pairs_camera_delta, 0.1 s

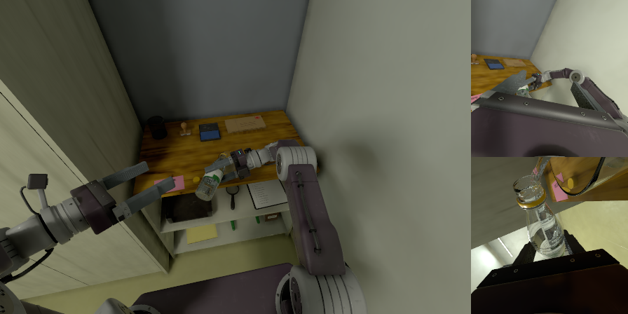R -91 72 777, -93 36 -4, 25 71 66, 60. L -183 41 461, 67 -41 61, 73 25 -64, 110. Camera 1517, 0 -69 -73

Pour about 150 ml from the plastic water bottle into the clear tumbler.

R: position x=+0 y=-1 z=-1 rotation rx=-0.3 ry=+0.0 rz=+0.1 grip=-10 | L: rotation rx=+0.1 ry=+0.0 rz=+0.0
